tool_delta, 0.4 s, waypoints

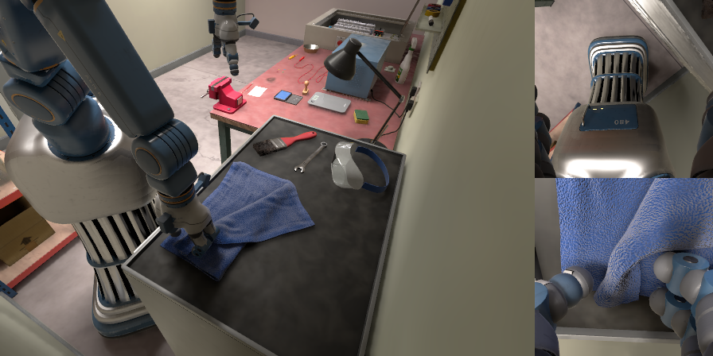R -137 467 324, 0 100 0, 90 0 -44, 42, tips 0 -34 116, 15 30 118, -15 31 117. L -100 287 803, 0 100 0, 36 0 -93, 115, tips 0 72 116, 15 -71 117, -15 -71 117. Camera 510, 3 68 73, 100 -5 0

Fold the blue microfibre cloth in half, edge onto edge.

R508510470500500507503t500499500i500502500m500502500 L500500500
